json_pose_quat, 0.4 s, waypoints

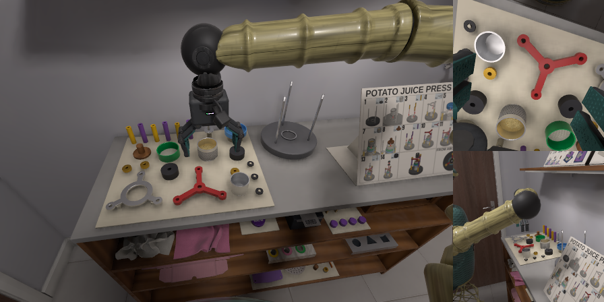R 537 13 183, -1 0 -100, -9 100 0, 112. Base. Head -3 41. Camera 134 -5 525, 75 -4 -66, -5 -100 0
{"arm": {"position": [0.537, 0.013, 0.183], "rotation": [0.003, 0.047, -0.999, 0.002], "gripper": 0.112}, "base": [0.000, 0.000, 0.000], "head": [-0.049, 0.719]}

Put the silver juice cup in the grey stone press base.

{"arm": {"position": [0.541, -0.047, 0.137], "rotation": [0.003, -0.071, -0.997, 0.001], "gripper": 0.075}}
